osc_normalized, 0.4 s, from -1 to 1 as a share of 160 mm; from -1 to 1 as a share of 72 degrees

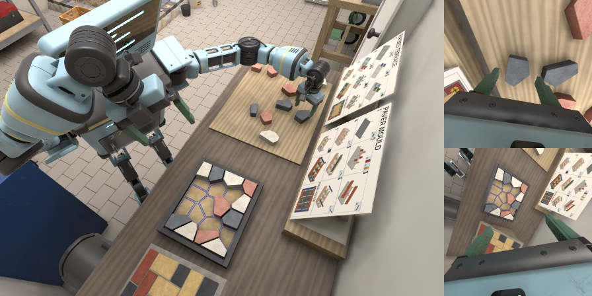R 471 12 495, 19 31 -93, 39 85 36, 110. L 435 677 77, 0 0 -100, -100 3 0, 76. Base. Camera 819 -101 927, -44 34 -83, 62 78 -1

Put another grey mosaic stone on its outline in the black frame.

[0.000, 0.000, 0.000, 0.000, 0.000, 0.000, -1.00, -0.010, 0.005, -0.120, 0.000, 0.000, 0.000, -0.37, 0.000, 0.000, 0.000]
